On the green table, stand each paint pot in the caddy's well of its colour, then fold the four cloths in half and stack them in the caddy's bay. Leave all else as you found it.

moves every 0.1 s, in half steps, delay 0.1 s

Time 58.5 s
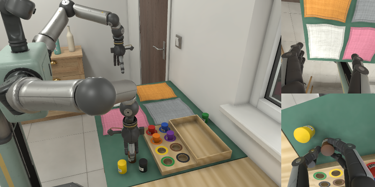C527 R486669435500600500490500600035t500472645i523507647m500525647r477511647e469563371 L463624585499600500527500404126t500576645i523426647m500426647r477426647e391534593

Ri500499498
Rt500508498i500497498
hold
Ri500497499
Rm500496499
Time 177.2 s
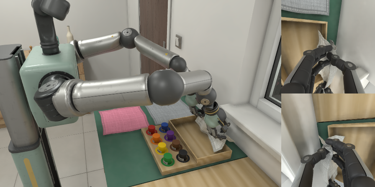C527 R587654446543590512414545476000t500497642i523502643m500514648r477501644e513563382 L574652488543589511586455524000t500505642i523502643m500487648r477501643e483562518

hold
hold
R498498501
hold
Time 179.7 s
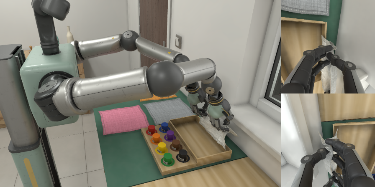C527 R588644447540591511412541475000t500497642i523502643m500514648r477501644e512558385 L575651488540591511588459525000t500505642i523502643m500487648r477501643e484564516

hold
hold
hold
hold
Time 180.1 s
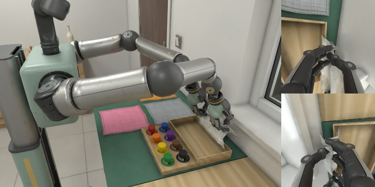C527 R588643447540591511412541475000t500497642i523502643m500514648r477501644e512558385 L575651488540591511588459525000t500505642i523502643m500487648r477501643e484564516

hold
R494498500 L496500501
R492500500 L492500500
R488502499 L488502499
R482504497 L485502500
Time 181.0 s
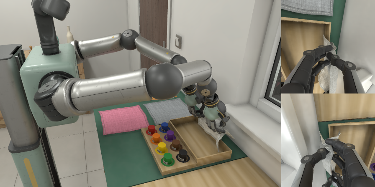C527 R583645446540591511412541475000t500497642i523502643m500514648r477501644e511559382 L571653487540591511588459524000t500505642i523502643m500487648r477501643e484564518

R476506496 L480504499501500498500
R476508496 L482506497
R476508496 L482508497
R476508496501500498500 L482508499501500498500
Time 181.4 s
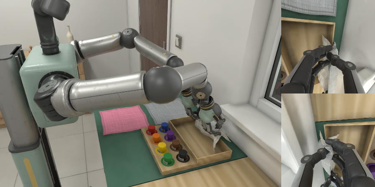C527 R578648444540591511413542475000t500497642i523502643m500514648r477501644e510559377 L567654486541590511587457524000t500505642i523502643m500487648r477501643e483563522

R478508496 L480508499
R478508496e498500493 L482506499
R478510496 L482508499501500498500
R479512494501500498500 L482508497
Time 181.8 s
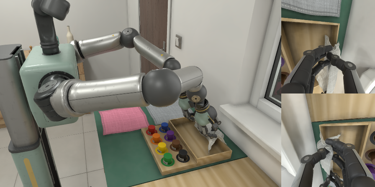C527 R574650444541590512413543475000t500497642i523502643m500514648r477501644e509560375 L564656486542590511587456524000t500505642i523502643m500487648r477501643e483563524

R479514494 L482508497
R478512496 L484508498501500498500
R480512497 L484510498
R480514497501500498500 L484512500
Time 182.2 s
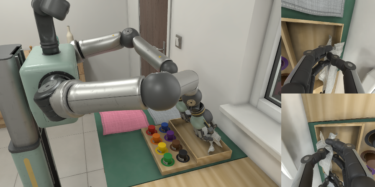C527 R570653442542590512413544475000t500497642i523502643m500514648r477501644e509561372 L561658485543589512586455523000t500505642i523502643m500487648r477501643e483563525

R480514497 L484512500501500498500
R482514497 L484510498
R482516497501500498500 L484510498501500498500
R482516497 L485512500
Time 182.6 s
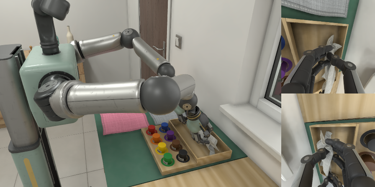C527 R567656441543590512414545476000t500497642i523502643m500514648r477501644e508562370 L558661484544589512586454523000t500505642i523502643m500487648r477501643e483564526

R482516497 L485514500501500498500
R485516496 L485512500
R486516496501500498500 L488510499
R488512499 L490510499
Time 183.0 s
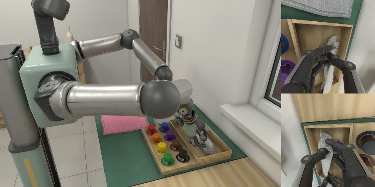C527 R563661440544589512414546476000t500497642i523502643m500514648r477501644e508565368 L555665484545588512585453523000t500505642i523502643m500487648r477501643e483566527

R490508499 L492506500501500498500
R494504500 L494502500
L496500501
hold
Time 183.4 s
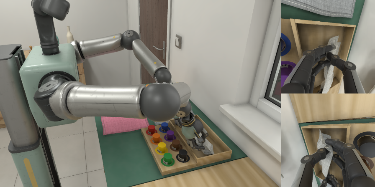C527 R562663440544589513414546476000t500497642i523502643m500514648r477501644e508566368 L554666484546588513585452523000t500505642i523502643m500487648r477501643e484566527

R498498501
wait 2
R498500501499500502500 L498500501498500501500
R498502501498500506500 L498502501497500503500
R499502502498500508500 L497502503498498508500
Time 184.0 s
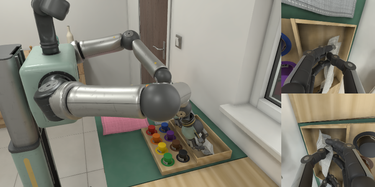C527 R562663440543590512414545476000t500497642i523502643m500514648r477501644e508566368 L554666484545589512585453523000t500505642i523502643m500487648r477501643e484566527

R501504502497502510500 L499504502497500510500
R499506502497502512500 L499504502497500512500
R499506502495500511500 L498504501497500512500
R501506502495500511500 L498504501495500509500
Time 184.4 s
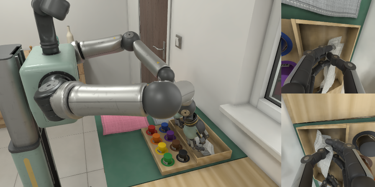C527 R562665440536593510410537476000t500497642i523502643m500514648r477501644e510566371 L554667484538592510589461525000t500505642i523502643m500487648r477501643e484568527

R499508502497500512500e509498527 L499504502495500509500
R499508502497500512500 L499504502497498512500
R499506502497500512500 L498504501497500512500
R499504502497500510500 L498504499498500508500
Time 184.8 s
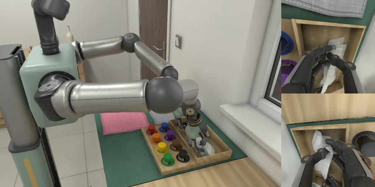C527 R563667441527596507408528475000t500497642i523502643m500514648r477501644e511566376 L554669484530595508591469526000t500505642i523502643m500487648r477501643e484569525

R499502502498500506500 L498502501498500506500
L498500501
hold
hold
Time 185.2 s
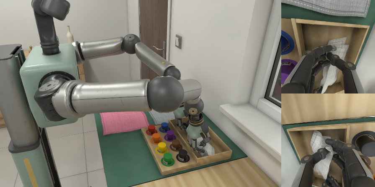C527 R563668441523597507406524474000t500497642i523502643m500514648r477501644e512566378 L554670484527596507593472526000t500505642i523502643m500487648r477501643e485570524

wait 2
R498494501 L499496502
R499490502 L499492502
R501484502501500496500 L499486502501500498500
R503478503502500494500 L501480502501500496500
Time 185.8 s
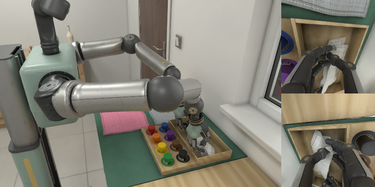C527 R563667441524597507406524474000t500497642i523502643m500514648r477501644e512566378 L555669484527596507593472526000t500505642i523502643m500487648r477501643e485570524

R504472501502500494500 L501476502502500494500
R506468502500500494500 L501476502502500494500e496482499
R505468503500500492500 L503474503501500496500
R507468504502500492500 L503474503501500496500
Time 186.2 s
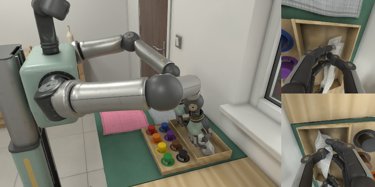C527 R565661441528596507408529475000t500497642i523502643m500514648r477501644e511563377 L556665484530595508591469526000t500505642i523502643m500487648r477501643e484567525

R509470505502500494500 L505474503502500494500
R511470505502500494500 L507476504
R512472507502500494500 L509478505501500496500
R515474506502500494500 L511478505501500496500
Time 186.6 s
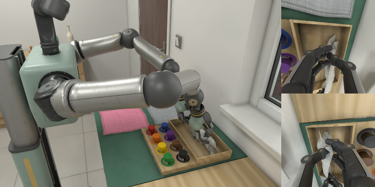C527 R567655442533594509409534475000t500497642i523502643m500514648r477501644e510561375 L558659485533594509591466525000t500505642i523502643m500487648r477501643e483564525

R517476507 L511478505501500496500
R519476507501500496500 L513480506502500494500
R521476508502500494500 L513480506
R519478507 L513480506501500496500
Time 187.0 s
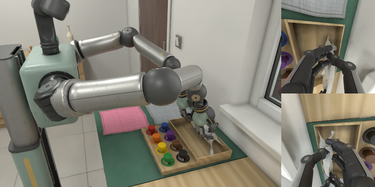C527 R572650443536593510411537475000t500497642i523502643m500514648r477501644e510559377 L561655486536593510589462525000t500505642i523502643m500487648r477501643e483561524

R519478507501500496500 L513480506501500496500
R519480507501500496500 L512482507501500496500
R519484507 L512486507501500496500
R518488509501500498500 L515490506
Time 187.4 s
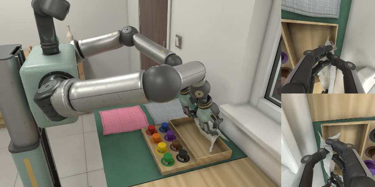C527 R577646444538592510411540476000t500497642i523502643m500514648r477501644e510558378 L564651486538592511588460525000t500505642i523502643m500487648r477501643e483560523

R518492509 L515494506
R519496507 L515496506
R519498507 L515498506
R517498507e506498524 L514500508
